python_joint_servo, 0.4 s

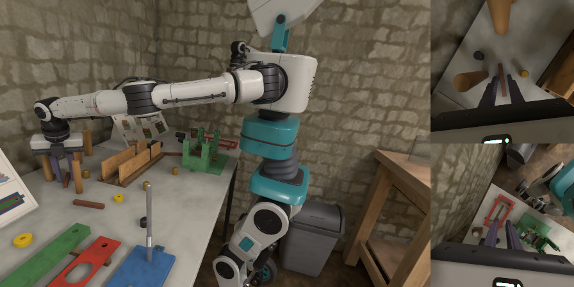R joints 123 67 -98 129 -66 99 -151, 320 -265 273, 0 0 -100, -55 83 0, 20. L joints 76 39 -88 32 -80 68 -48, 624 449 16, 17 -13 -98, -60 -80 0, 28. Torso joints 375. Base. Camera -88 821 430, 38 -86 -34, -90 -43 10
right.servo_j([2.150, 1.168, -1.707, 2.243, -1.145, 1.736, -2.632])
right.gripper.move(0.020)
left.servo_j([1.321, 0.688, -1.541, 0.554, -1.400, 1.194, -0.833])
left.gripper.move(0.028)
torso.move(0.375)
base.move(0.000, 0.000, 0.000)

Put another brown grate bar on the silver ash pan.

left.servo_j([1.324, 0.686, -1.546, 0.558, -1.407, 1.193, -0.825])
left.gripper.move(0.000)
